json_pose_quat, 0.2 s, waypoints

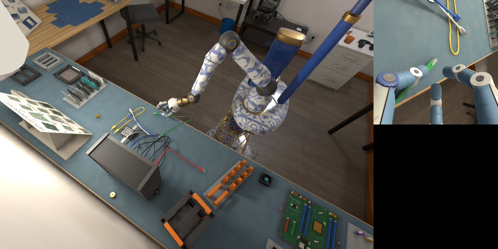R 354 -521 52, 28 -72 -63, -70 -60 39, 25, tips 0 -21 147, 17 10 147, -17 11 147. Base. Camera 896 -136 953, -49 -18 -85, -44 89 7
{"arm": {"position": [0.354, -0.521, 0.052], "rotation": [0.326, 0.851, -0.303, 0.278], "gripper": 0.025, "thumb": [0.000, -0.021, 0.147], "index": [0.017, 0.010, 0.147], "middle": [-0.017, 0.011, 0.147]}, "base": [0.000, 0.000, 0.000]}

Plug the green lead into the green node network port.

{"arm": {"position": [0.359, -0.530, 0.044], "rotation": [0.328, 0.848, -0.308, 0.280], "middle": [-0.018, 0.011, 0.146]}}
